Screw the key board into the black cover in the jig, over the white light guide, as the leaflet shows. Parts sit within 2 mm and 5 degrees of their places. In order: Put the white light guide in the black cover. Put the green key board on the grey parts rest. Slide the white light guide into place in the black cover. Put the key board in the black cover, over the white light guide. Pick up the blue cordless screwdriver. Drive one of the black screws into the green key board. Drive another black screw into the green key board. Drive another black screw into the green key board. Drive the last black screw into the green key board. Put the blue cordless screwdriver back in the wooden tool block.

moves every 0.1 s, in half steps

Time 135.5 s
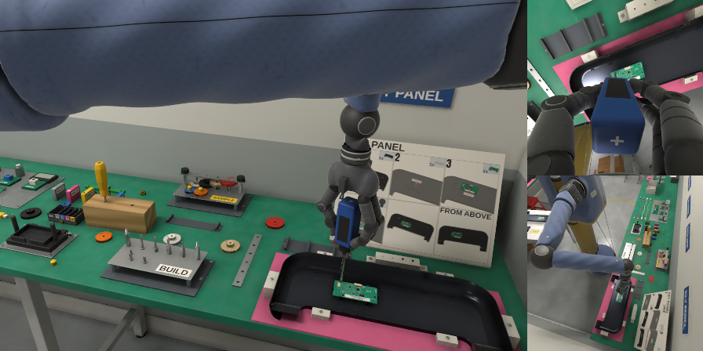C528 R550631435501600499578498437036t500472676i515530678m485530677e552508335

hold
hold
hold
hold
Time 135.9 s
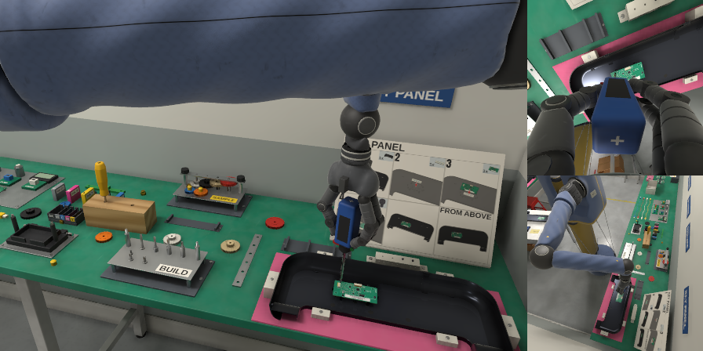C528 R549631435501600499578498438036t500472676i515530678m485530677e552508335

hold
hold
hold
hold
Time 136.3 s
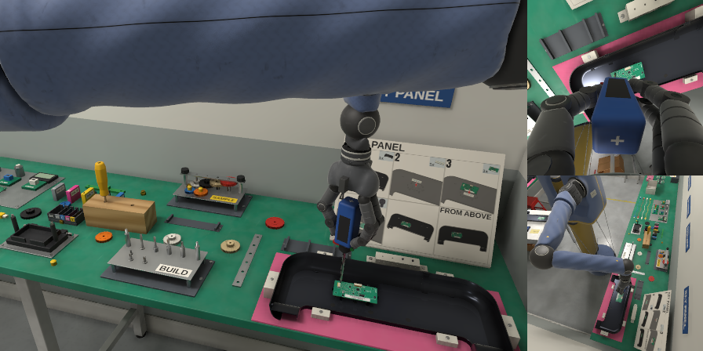C528 R549631435501600499578498438036t500472676i515530678m485530677e552508335

hold
hold
R497502497
R497506497500502500500
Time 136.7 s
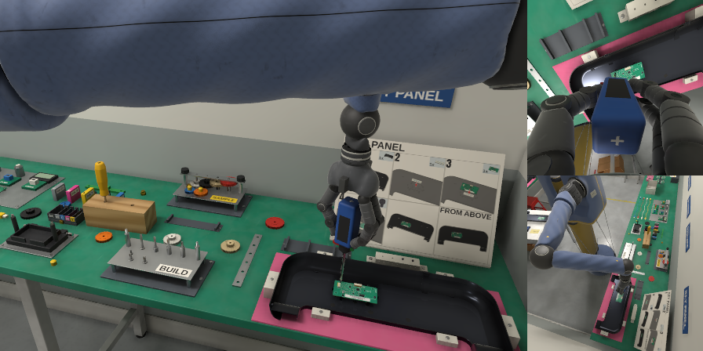C528 R549631435501600499578498437035t500472676i515530678m485530677e552508335

R497510497
R497512497
R499514496
hold
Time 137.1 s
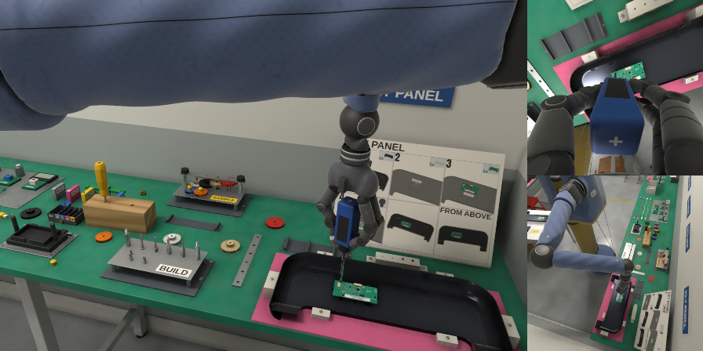C528 R549631436501600499578498437035t500471676i515529677m485529677e552508336

R499516496t500528489i500478494m500479494
R499516496500502500500
hold
hold
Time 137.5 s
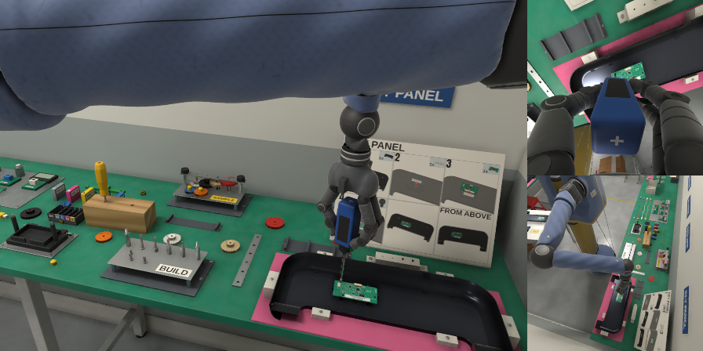C528 R550632436501600499577498436035t500472676i515530677m485529677e552508336

hold
hold
R496514495500502500500
hold
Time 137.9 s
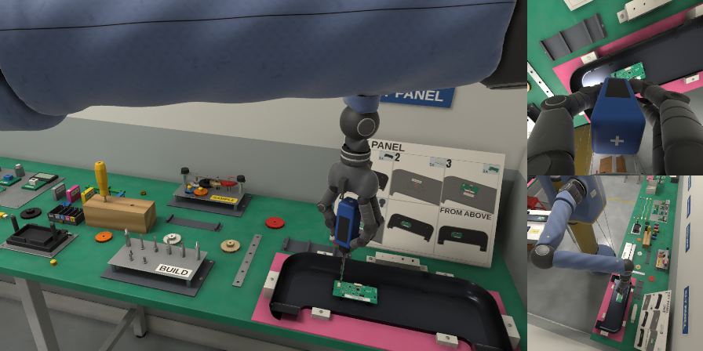C528 R549632436501600499577498436035t500472676i515530677m485530677e552508336

R496514495
R498514494
R498514494
R500516494501502502500
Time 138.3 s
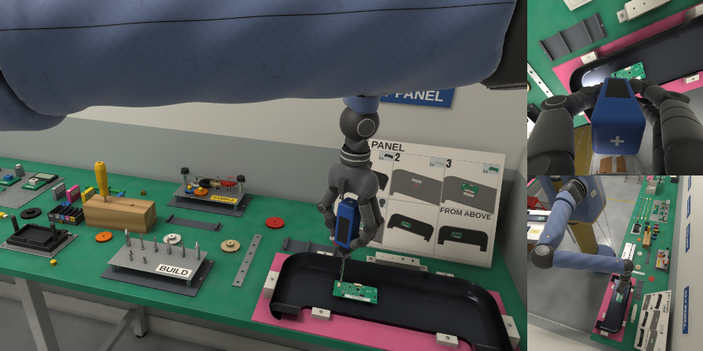C528 R549632436501600499577498436035t500472676i515530677m485530677e552508336

hold
R498514494
hold
R496514495500502500500
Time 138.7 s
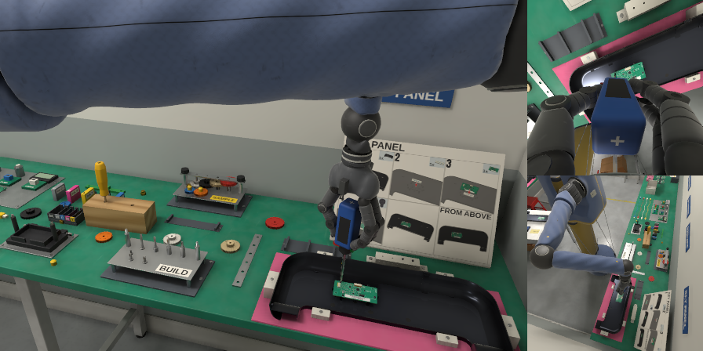C528 R550632435501600499576499436035t500472676i515530677m485530677e552508335

R496516495
hold
hold
hold
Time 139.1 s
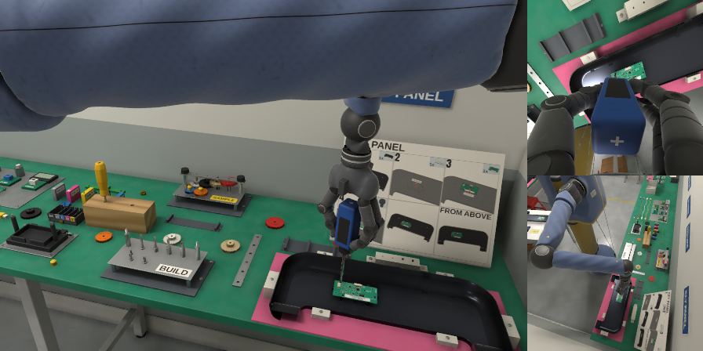C528 R550633435501600499576499435035t500472676i515530677m485530677e552508335

R496514495500502500500
hold
R498514494
R499514496
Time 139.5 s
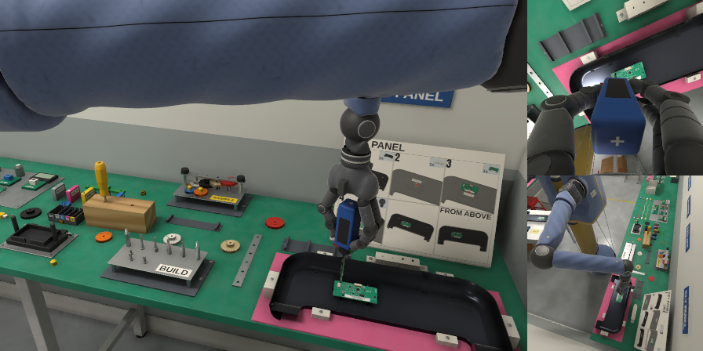C528 R550633435501600499576499435035t500472676i515530677m485530677e552508335

R497494499500500500500
hold
hold
hold
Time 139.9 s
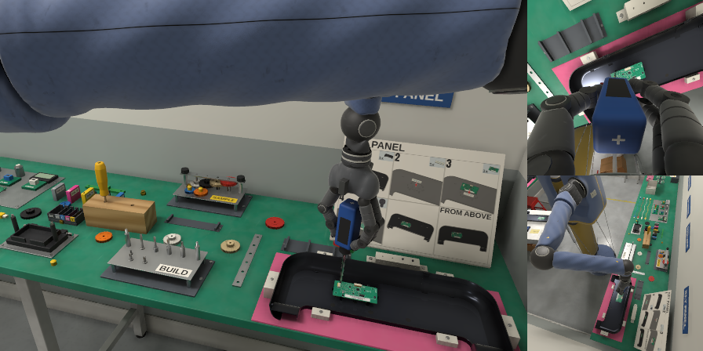C528 R550632436501600499577499436036t500472676i515530678m485530677e552508335

hold
R496482500
R498466501
R506444504
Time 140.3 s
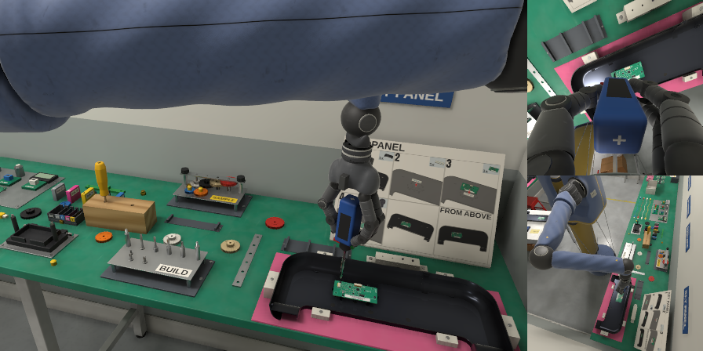C528 R550628436501600499576499435036t500472676i515530678m485530678e552508334

R516434509
R538442520
R561460530e498480533
R581480540e497480548
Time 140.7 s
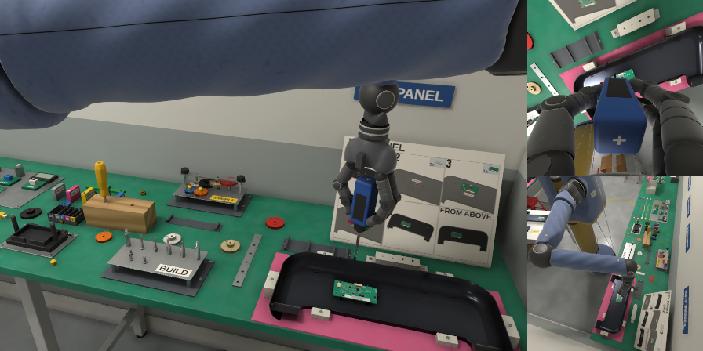C528 R560619440500600499576499435036t500472676i515530678m485530678e552505336

R595488547
R595494547501498497500
R594496545
R591498542
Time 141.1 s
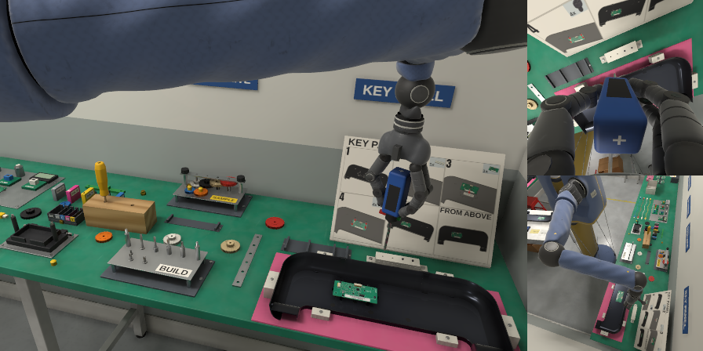C528 R581619451500600500577500436036t500472676i515530678m485530678e551502348

R585504543
R563522531
R543536522e492516557
R521536509e495516536
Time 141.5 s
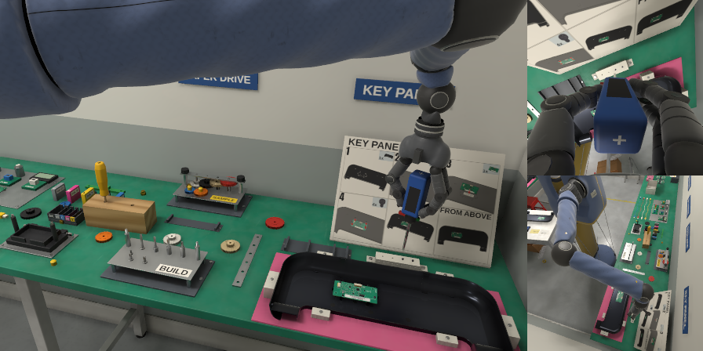C528 R594625457501600500577499436036t500472676i515530678m485530678e549504361

R504524500
R497512497
R495504498
hold
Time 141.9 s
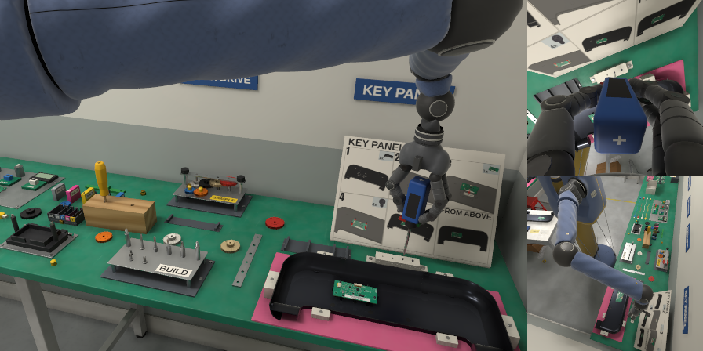C528 R594628457501600500577499436036t500472676i515530678m485530678e549505363

hold
hold
R497494499
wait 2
R495496498
R496498500
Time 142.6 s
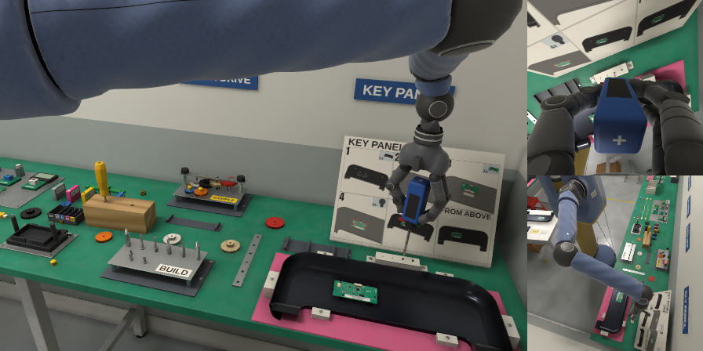C528 R594628457501600500577499436036t500472676i515530678m485530678e549505363

R497500499
R497502499
hold
R497498497
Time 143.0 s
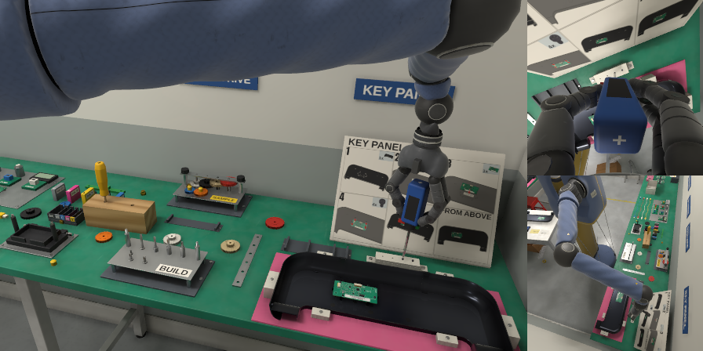C528 R594630457501600500577499436036t500472676i515530678m485530678e549506363

R497496497
R497498499
R496498500
R496498500
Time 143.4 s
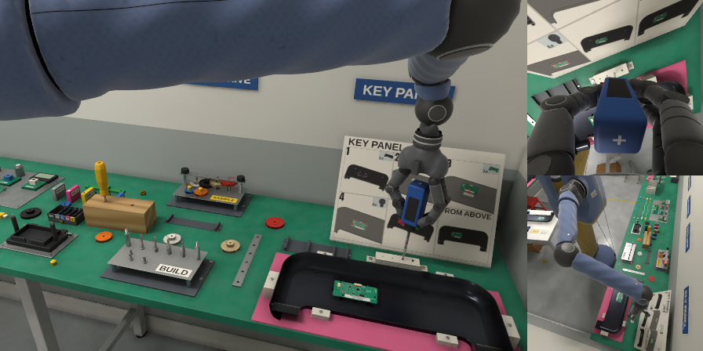C528 R594631457501600500577499436036t500472676i515530678m485530678e549506363

hold
R497498499
hold
R497500497
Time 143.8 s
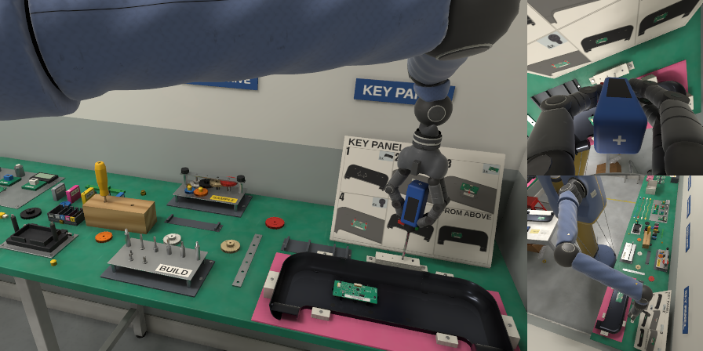C528 R594631457502600500577499436036t500472676i515530678m485530678e549506364

R497502497
hold
hold
hold
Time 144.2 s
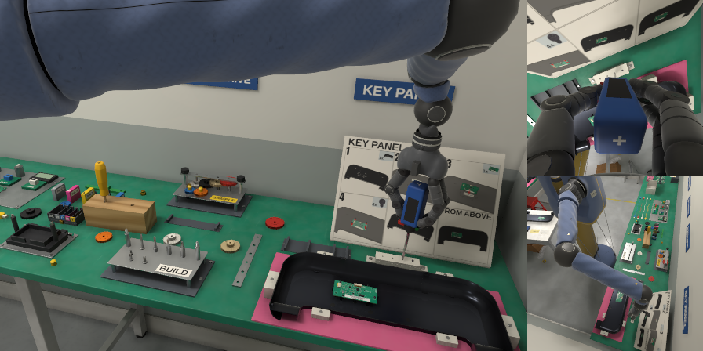C528 R594631457502600500577499436036t500472676i515530678m485530678e549507364

R497500499
hold
hold
hold
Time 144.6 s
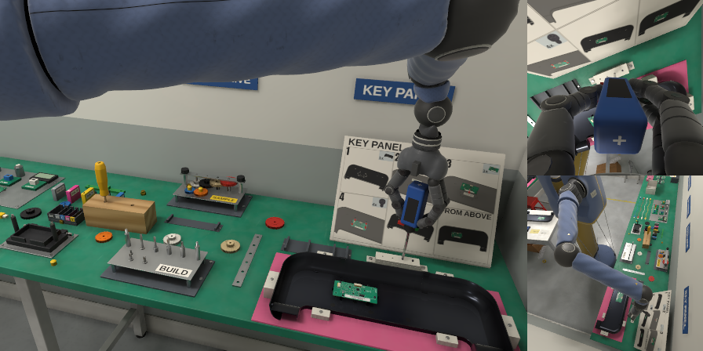C528 R594631457502600500577499436036t500472676i515530678m485530678e549507364

hold
hold
hold
hold
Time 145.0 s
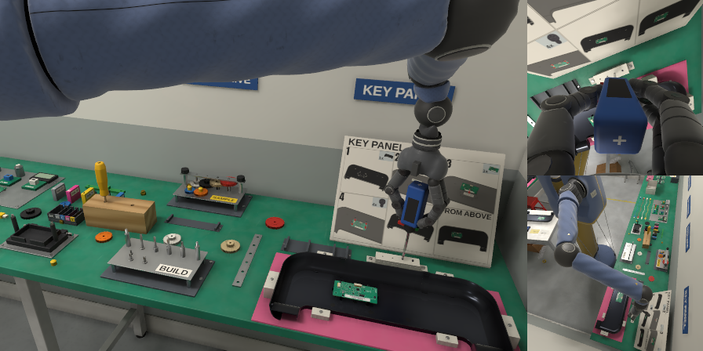C528 R594631457502600500577499436036t500472676i515530678m485530678e549507364

hold
hold
hold
hold
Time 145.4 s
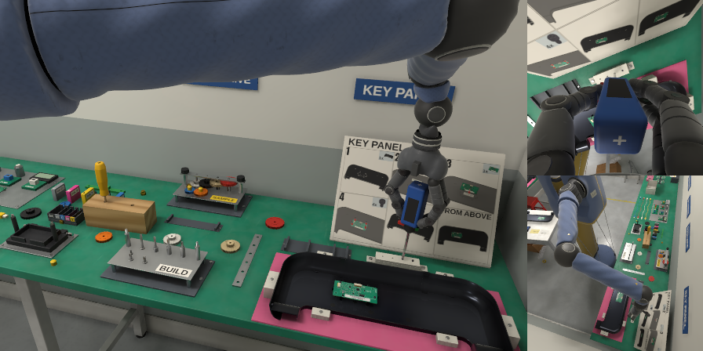C528 R594631457502600500577499436036t500472676i515530678m485530678e549507364

hold
hold
hold
hold
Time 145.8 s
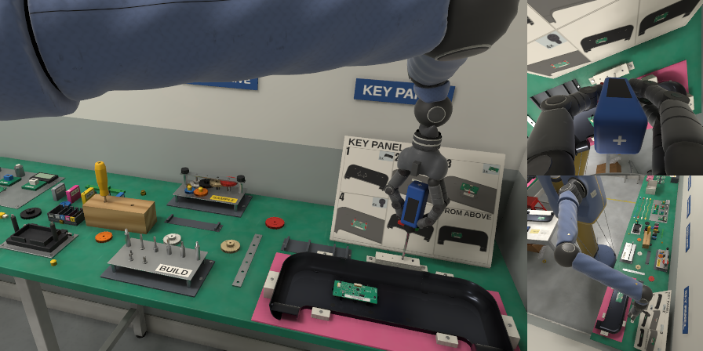C528 R594631457502600500577499436036t500472676i515530678m485530678e549507364

hold
hold
hold
R497488497
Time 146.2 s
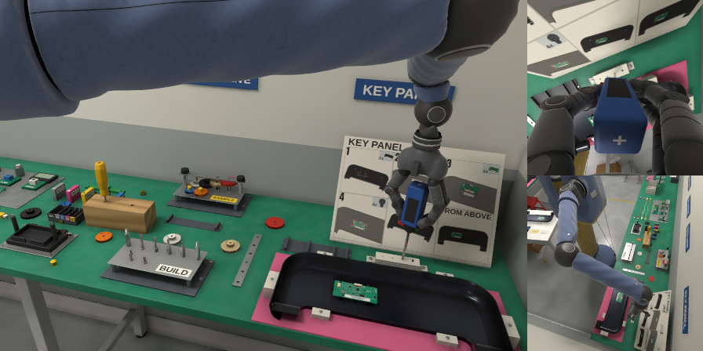C528 R594631457502600500577499436036t500472676i515530678m485530678e549507364

R497476497
R495462498
R492454495
R481448488
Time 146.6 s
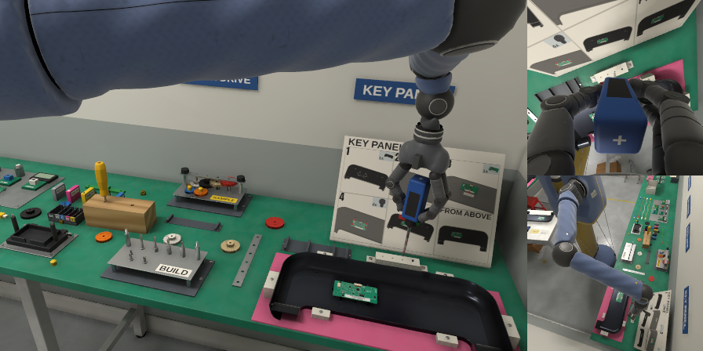C528 R594626457502600500577499436036t500472676i515530678m485530678e549504361

R467448481
R446460465500498500500
R429476454i500477492m500477493
R417488446e507500440
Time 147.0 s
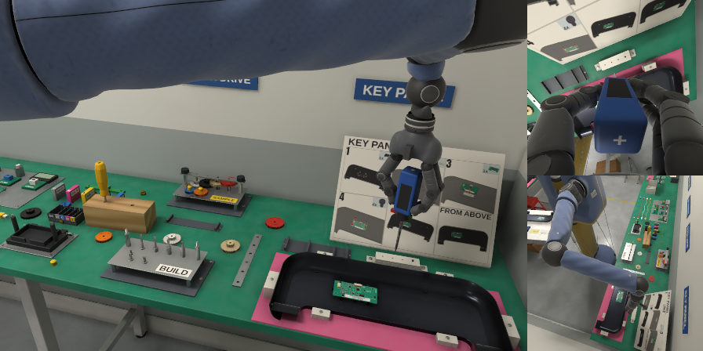C528 R584619450502600500577499437036t500472676i515530678m485530678e551503349

R412492448498500501500e505502440
R408494445
R408496443
R410496442
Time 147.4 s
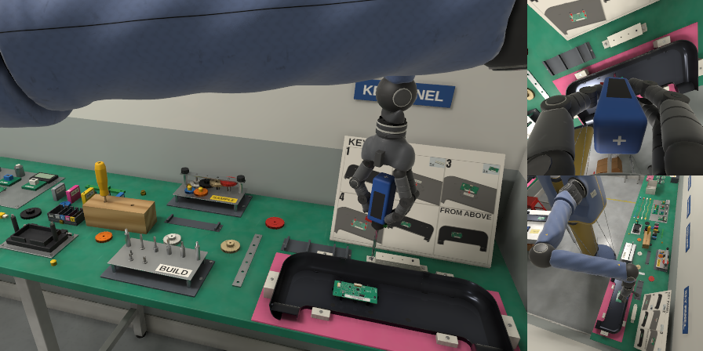C528 R565618439503600500577498437036t500472676i515530678m485530678e552504335

R413498445
R419506450
R430516456
R449532468e500514483
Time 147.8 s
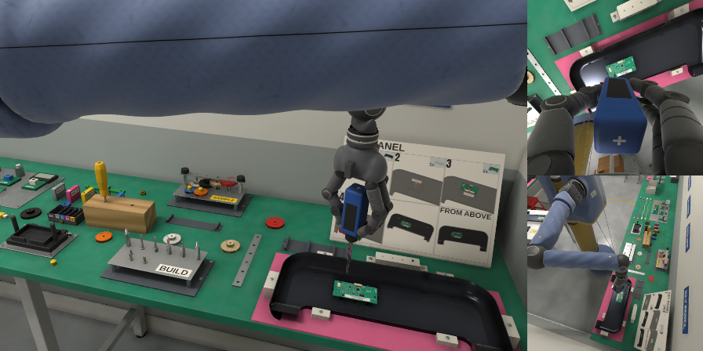C528 R549620429503600500577498437036t500472676i515530678m485530678e552509324

R469540482e500508496
R486534490
R495520498
R497508497
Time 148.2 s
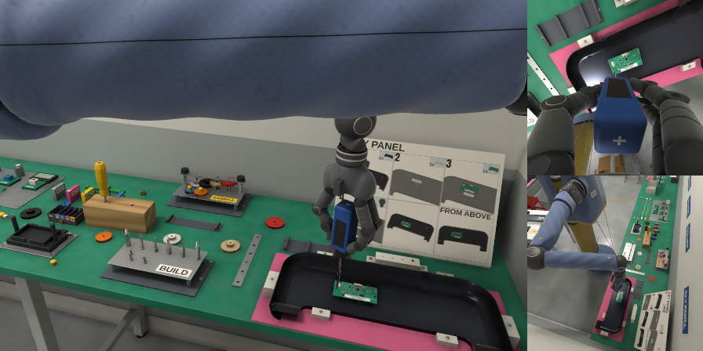C528 R545628426502600499577498437036t500472676i515530678m485530678e552510324

R497500499
hold
hold
R496496500
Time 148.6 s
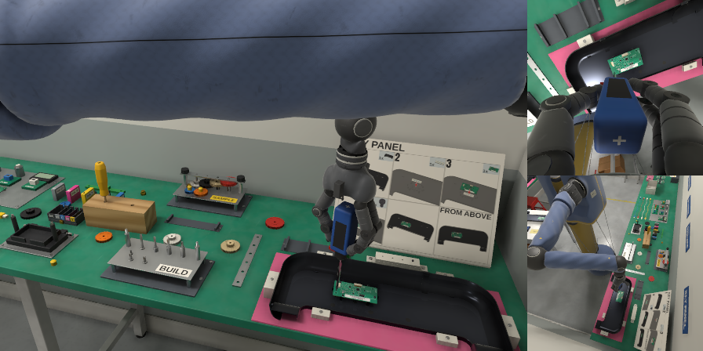C528 R545629426502600499577498437036t500472676i515530678m485530678e552510324

hold
hold
hold
R497496497
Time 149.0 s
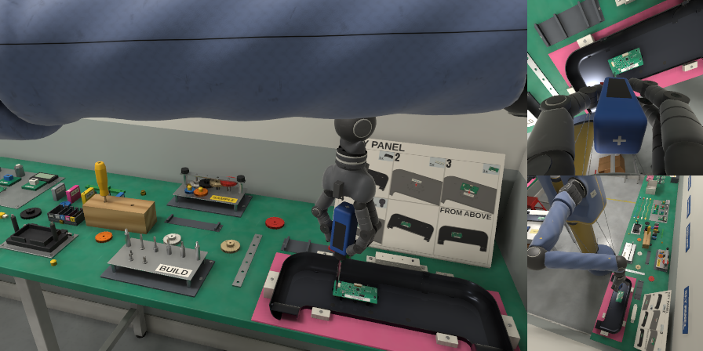C528 R545629426502600499577498437036t500472676i515530678m485530678e552510324

R497498497
R497500497
R497500499
R497500499
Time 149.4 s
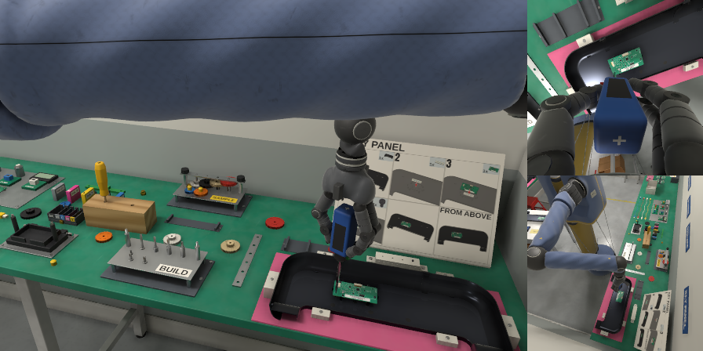C528 R545630426502600500577498437036t500472676i515530678m485530678e552511324

R497498499
R497498499
R497498499
R497500497
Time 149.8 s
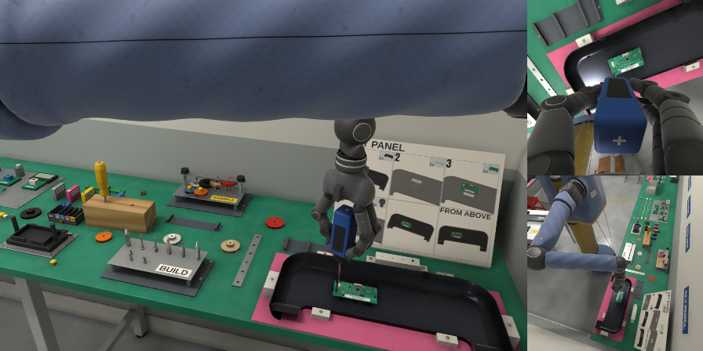C528 R545631426502600499577498437036t500472676i515530678m485530678e552511325

hold
R497500499
hold
R497500499
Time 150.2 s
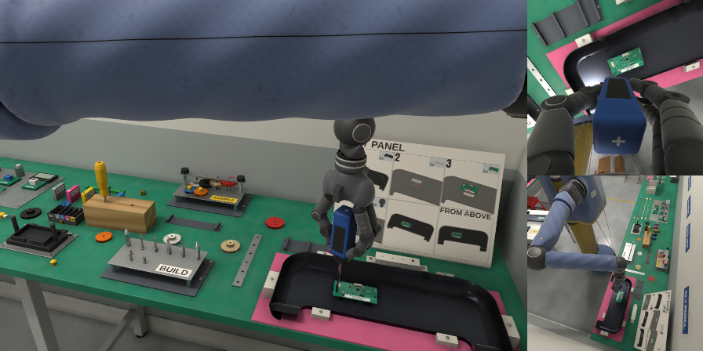C528 R545631426502600499577498437036t500472676i515530678m485530678e552511325

hold
hold
hold
hold
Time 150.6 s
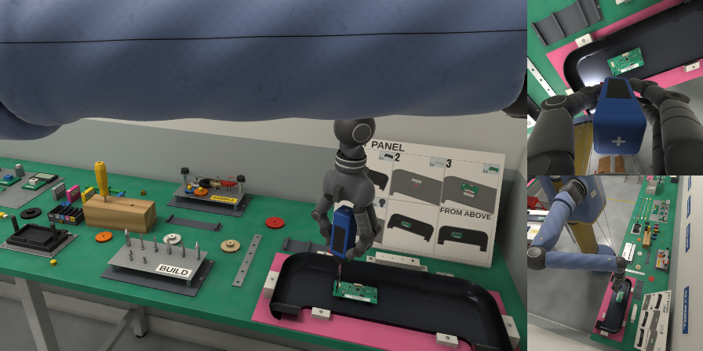C528 R545631426502600499577498437036t500472676i515530678m485530678e552511325

R497500497
hold
hold
hold
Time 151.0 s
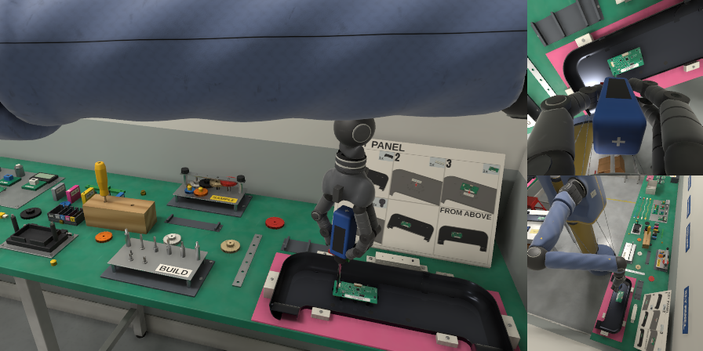C528 R545631426502600499577498437036t500472676i515530678m485530678e552511325

hold
hold
hold
hold
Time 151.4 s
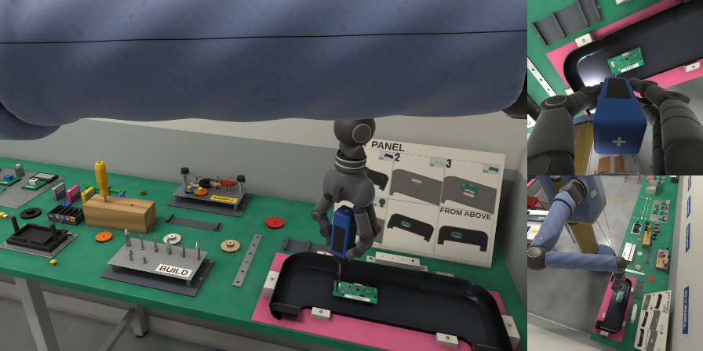C528 R545631426502600500577498437035t500472676i515530678m485530678e552511325

hold
hold
hold
hold
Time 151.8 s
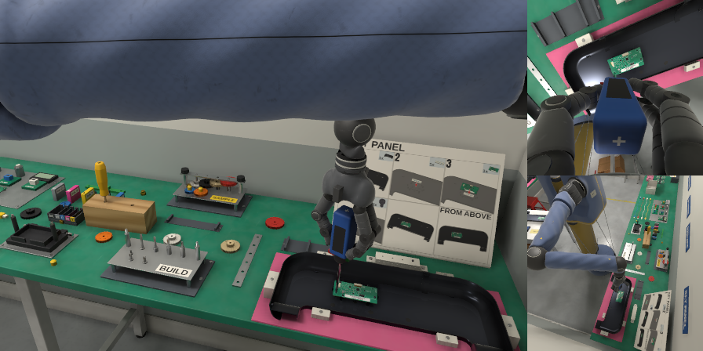C528 R545631426502600500577498437035t500472676i515530678m485530678e552511325

hold
hold
Rt500527490m500477492
hold
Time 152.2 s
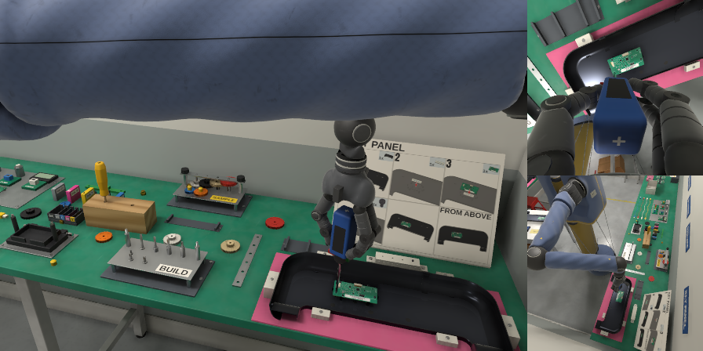C528 R545631426502600500577498437036t500472676i515530678m485530678e552511325

hold
hold
R496498500
hold
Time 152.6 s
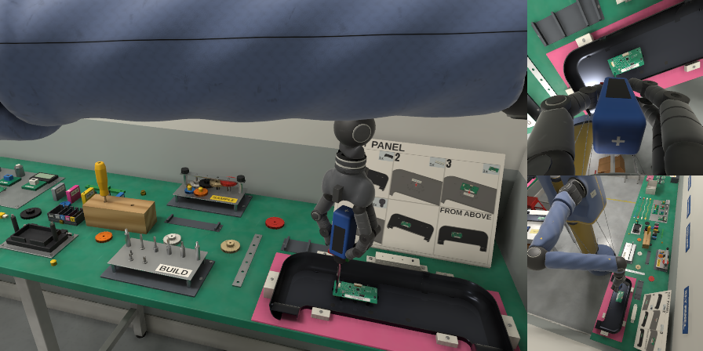C528 R545631426502600500577498437036t500472676i515530678m485530677e552511325

hold
hold
hold
hold
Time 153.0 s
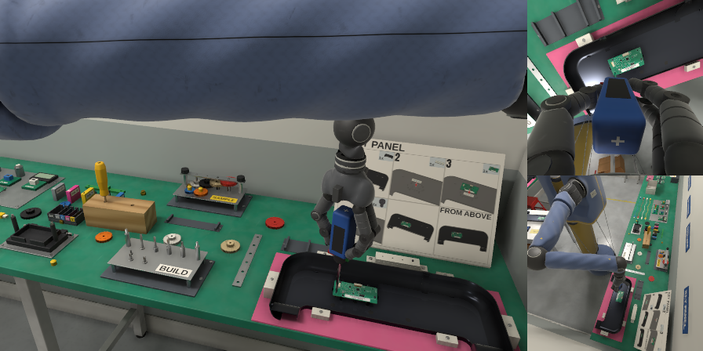C528 R545631426502600499577498437036t500472676i515530678m485530677e552511325

hold
hold
hold
R497500497
R497506497
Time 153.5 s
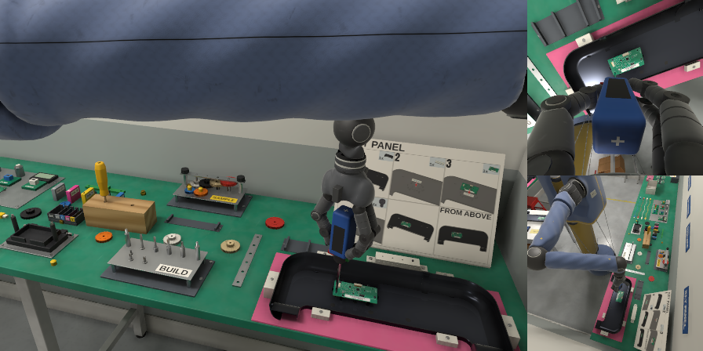C528 R545631426502600500577498437036t500472676i515530678m485530677e552511325

R497510499
R497512499
hold
R499514496t500528489i500478494m500479494
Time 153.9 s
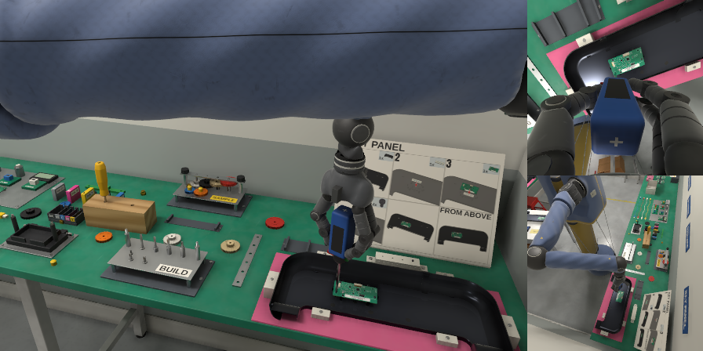C528 R545631426502600500577498437035t500472676i515529677m485529677e552511325

hold
R499514496500502500500
hold
hold
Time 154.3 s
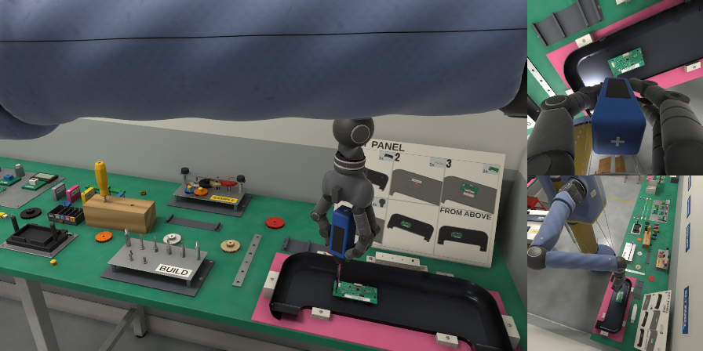C528 R545632426502600500577498436035t500472676i515530678m485530677e552511325

hold
R496514495
R496514495500502500500
hold
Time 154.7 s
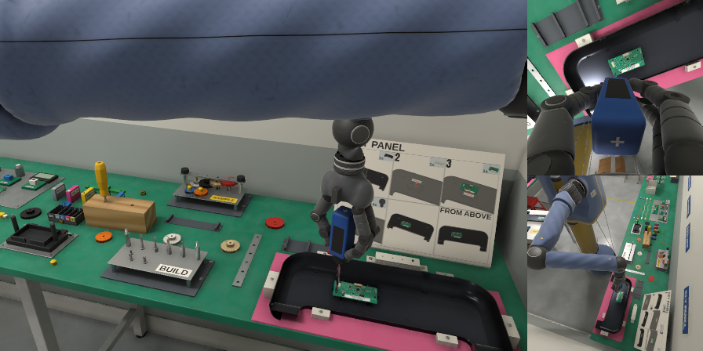C528 R545632426502600500577498436035t500472676i515530678m485530677e552511325

hold
R499514496
hold
hold
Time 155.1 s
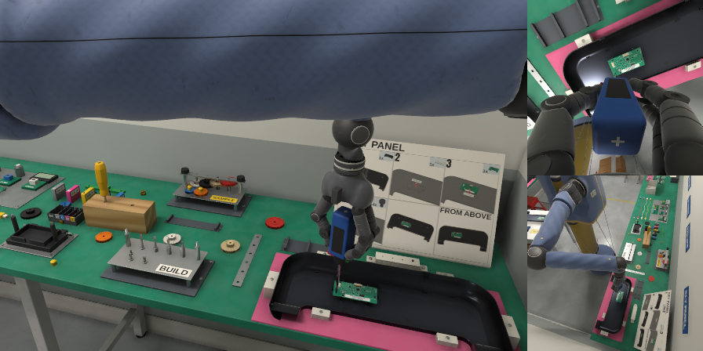C528 R545632426502600500577498436035t500472676i515530678m485530677e552511325

R496514495500502500500
hold
hold
R499514496
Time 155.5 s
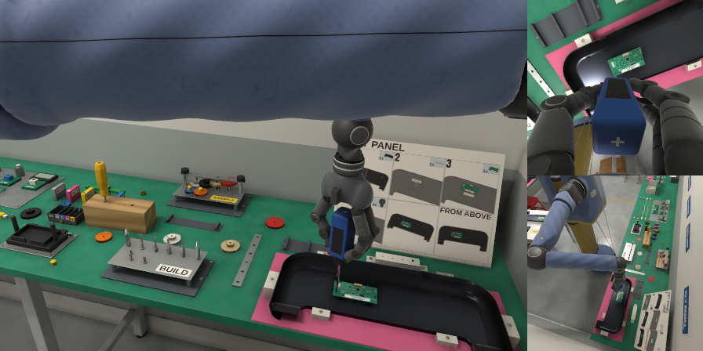C528 R545632426503600500576498435035t500472676i515530678m485530677e552511325

R497514499498502501500
R497514499
R497514497500502500500
R498514494
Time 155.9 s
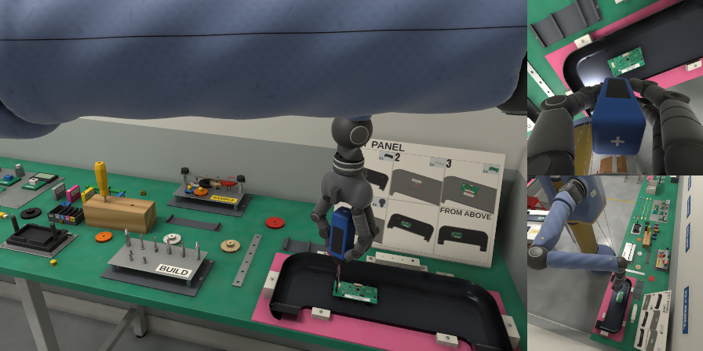C528 R545633426503600499576497435035t500472676i515530678m485530677e552511326

hold
R498514494
hold
R498496501500500500500
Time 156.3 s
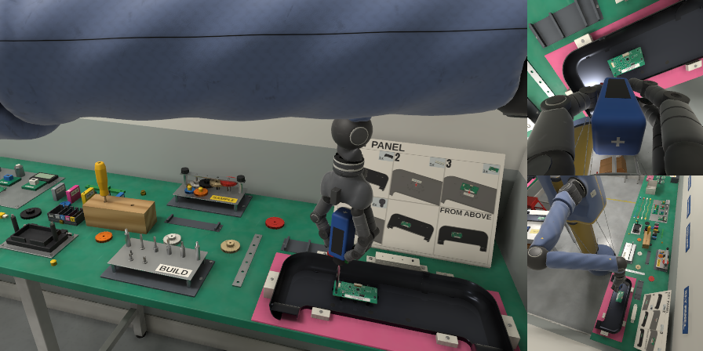C528 R545633426503600499576498435035t500472676i515530678m485530677e552511326

hold
hold
hold
hold
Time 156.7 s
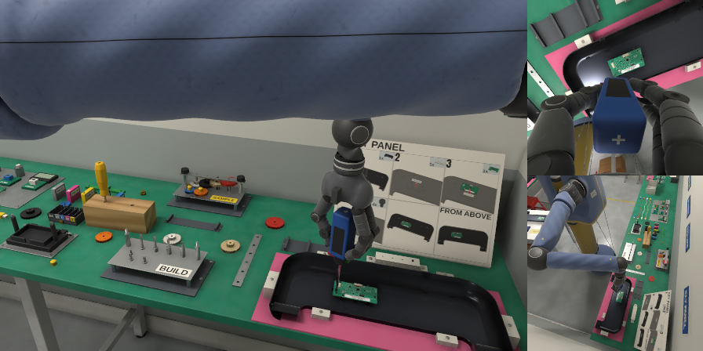C528 R545633427503600499577497436036t500472676i515530678m485530677e552511326

R497482497
R499466498
R506444504
R515432511
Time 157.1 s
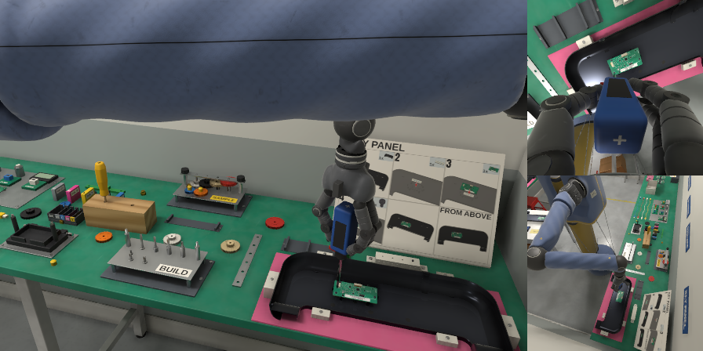C528 R546627427503600500576498435036t500472676i515530678m485530678e552511324

R536442522
R560460533
R581478544e501480547
R594490550e500478556
